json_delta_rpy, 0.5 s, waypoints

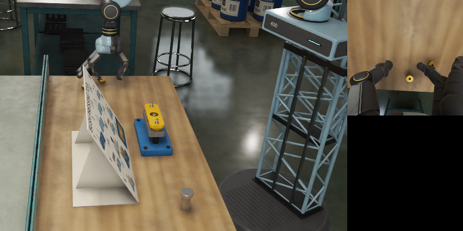R 668 -466 72, 4 10 -99, 93 -37 0, 63, tips 0 -45 176, 30 123 158, 0 42 178, -30 122 160. Camera 1528 1166 928, -52 -70 -49, -83 56 9

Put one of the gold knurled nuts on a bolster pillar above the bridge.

{"arm": {"position": {"x": -6.4, "y": -76.9, "z": -22.8}, "rotation": {"roll": -5.4, "pitch": 2.1, "yaw": -0.1}, "thumb": {"thumb_x": 0.0, "thumb_y": 0.3, "thumb_z": 0.0}, "index": {"index_x": 0.0, "index_y": 2.4, "index_z": -2.4}, "middle": {"middle_x": 0.0, "middle_y": 0.1, "middle_z": 0.1}, "ring": {"ring_x": 0.0, "ring_y": 3.0, "ring_z": -3.0}}}
